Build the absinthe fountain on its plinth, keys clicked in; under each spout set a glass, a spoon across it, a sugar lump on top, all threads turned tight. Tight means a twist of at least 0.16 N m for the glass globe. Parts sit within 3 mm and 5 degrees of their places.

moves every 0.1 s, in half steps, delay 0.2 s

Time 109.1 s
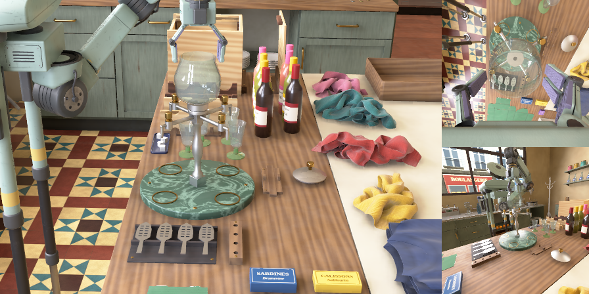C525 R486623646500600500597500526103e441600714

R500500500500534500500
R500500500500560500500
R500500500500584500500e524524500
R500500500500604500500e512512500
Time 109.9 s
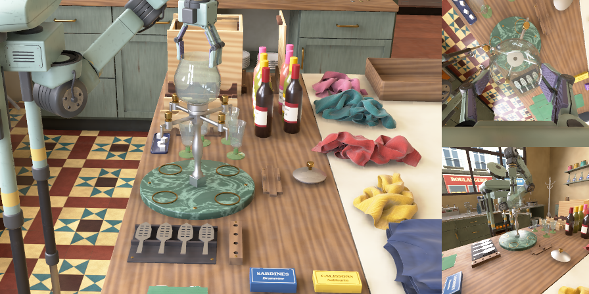C525 R486623646500600500574500433092e446605714

R500500500500614500500e500498500
R500500500500614500500e500498498
R500500500500614500500e498498498
R500500500500616500500e500498498
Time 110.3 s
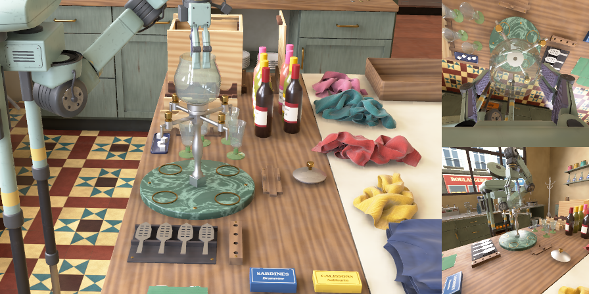C525 R486623646500600500502500400092e446605714

R500500500502616500500e500498498
R500500500500612500500e500498498
R500500500500614500500e498498500
R500500500500612498500e500498500
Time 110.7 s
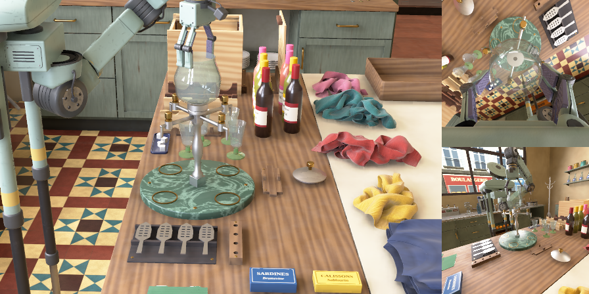C525 R486623646500600500426500432092e446605714

R500500500500612498500e500500500
R500500500500614498500e500500500
R500498500500614498500e498498500
R500498500500616498500e498498500
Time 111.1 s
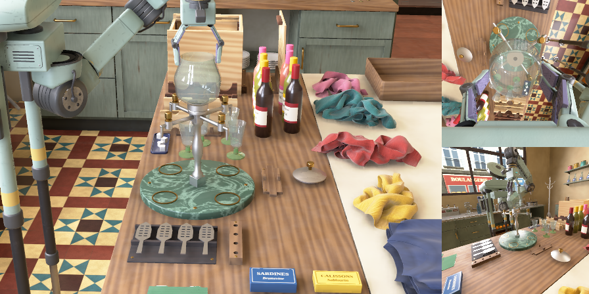C525 R486623646500600500400500508092e446605714

R500498500500614500500e498498500
R500498500500616500500e500500500
R500498500500616500500e500500500
R500498500500616500500e498498500
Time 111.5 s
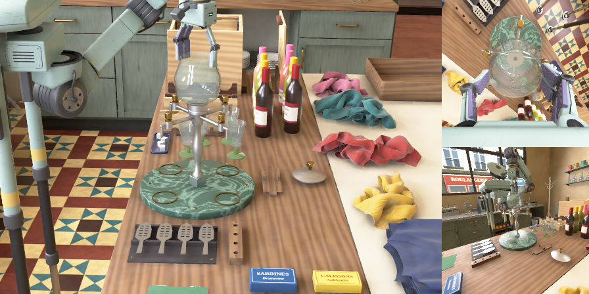C525 R486623646500600500439500579092e446605714

R500498500500614500500e498498500
R500498500500612500500e498498500
R500498500500616500500e500500500
R500498500500610500500e500498500
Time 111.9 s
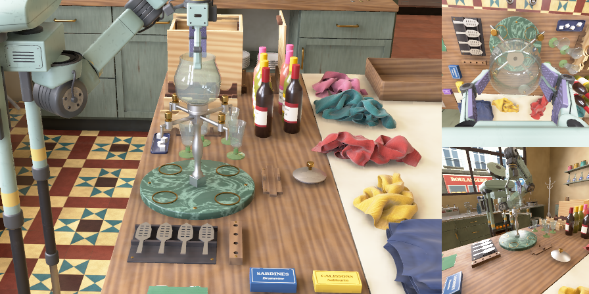C525 R486623646500600500518500598092e446605714

R500498500500586500500e498498500
R500498500500552500500e498498500
R500498500500526500500
hold
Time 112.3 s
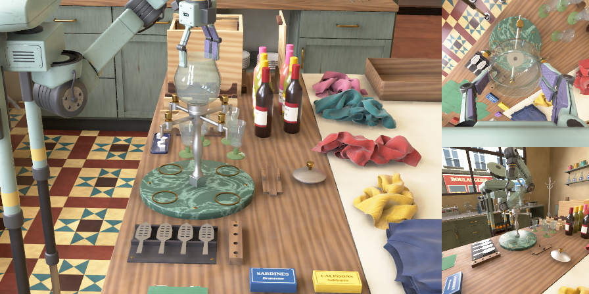C525 R486623646500600500572500570092e446605714

hold
R500498500500496500513
R500498500500488500500
R500500500500466500500e494496501
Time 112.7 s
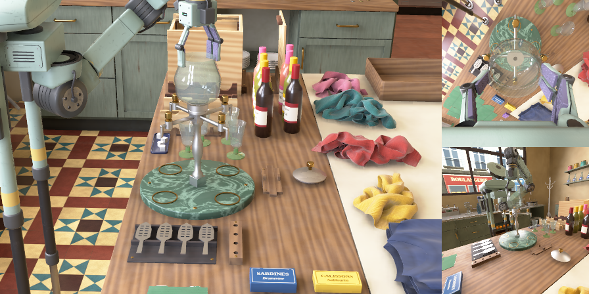C525 R486623646500600500574500567093e446605714

R500502500500442500500e492494503
R500502500500420500500
R498500500500408500500e474474500
R498498500500402500500e484484500
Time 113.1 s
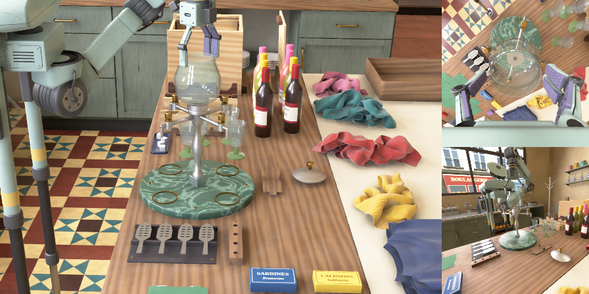C525 R486623646500600500543500590105e443602714

R500500500500398500500e494496499
R502500500500398500500e500500500
R500500500500400500500e500502502
R500500500500400500500e500502502
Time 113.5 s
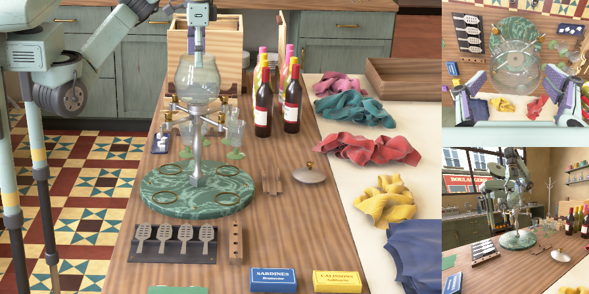C525 R486623646500600500473500596105e441600714

R500500500500398500500e500502502
R500500500500400500500e502502500
R500500500500398500500e500502502
R500500500500398500500e500502500
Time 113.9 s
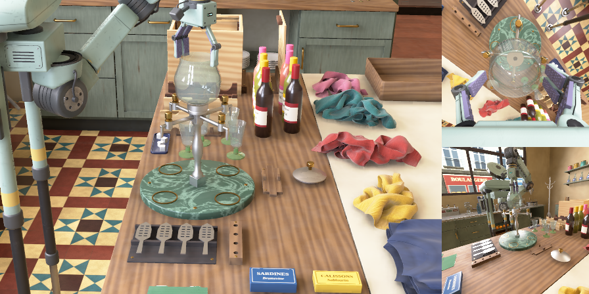C525 R486623646500600500416500554105e441600714

R500500500500404500500e500500500
R500500500500424500500e500500502
R500500500500450500478e502502502
hold
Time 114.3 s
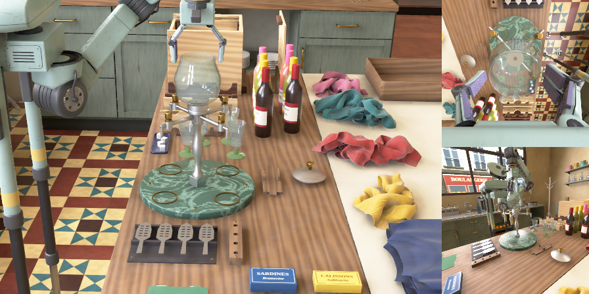C525 R486623646500600500400500490105e441600714

R500500500500504500500
R500500500500534500500
R500500500500558500500
R500500498500580500500e522522499
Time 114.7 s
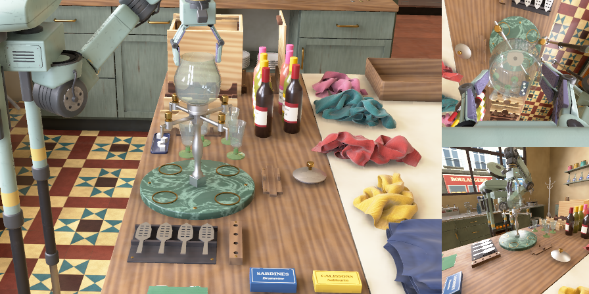C525 R486623646500600500401500489091e443602714

R500500498500594500500e508510499
R500500500500600500500e500502500
R500500500500598500500e500500502
R500500500500600500500e500500502
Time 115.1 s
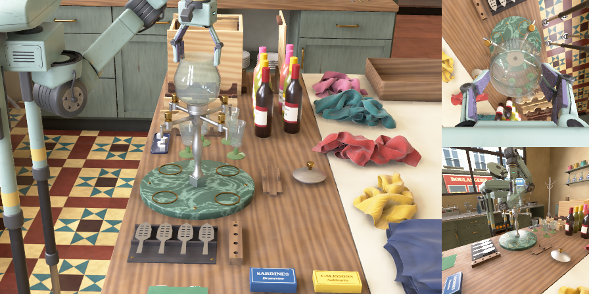C525 R486623646500600500414500551091e446605714

R500500500500598500500e498500502
R500500500500600500500e498500502
R500500500500594500500e498500502
R498500500500576500500e498500502
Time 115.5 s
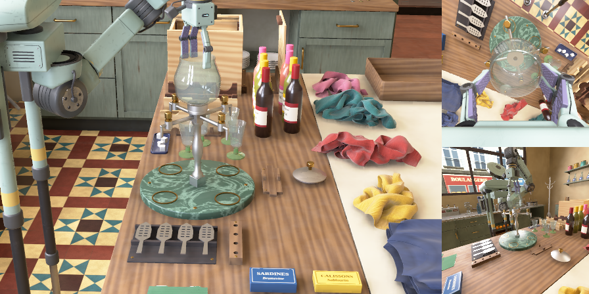C525 R486623646500600500469500595091e446605714

R500500500500554500500e498500502
R500500500500528500500
hold
hold
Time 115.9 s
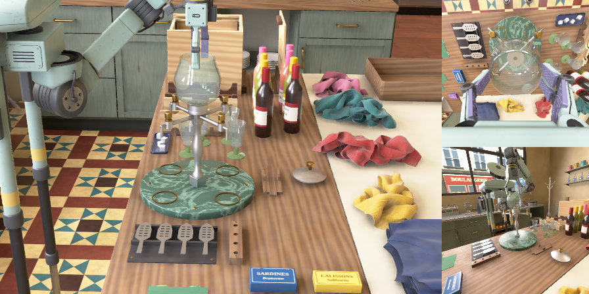C525 R486623646500600500509500600091e446604714

hold
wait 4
R498502502500518500500e500504502
R498502502500530500500e500504502
R500502502500526500500
